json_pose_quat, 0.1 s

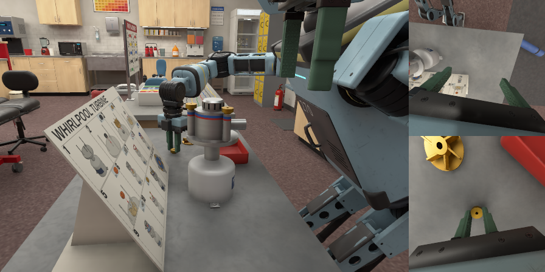R 539 -149 21, 0 1 -100, -83 56 1, 25. L 294 417 348, 0 0 -100, 0 100 0, 110. Base. Camera 398 741 375, 3 -95 -32, -100 -4 1
{"right": {"position": [0.539, -0.149, 0.021], "rotation": [0.000, 0.468, -0.884, -0.003], "gripper": 0.025}, "left": {"position": [0.294, 0.417, 0.348], "rotation": [0.000, 0.000, 1.000, 0.000], "gripper": 0.110}, "base": [0.000, 0.000, 0.000]}

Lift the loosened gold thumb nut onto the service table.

{"right": {"position": [0.540, -0.149, 0.021], "rotation": [0.000, 0.469, -0.883, -0.003], "gripper": 0.036}, "left": {"position": [0.295, 0.417, 0.348]}}
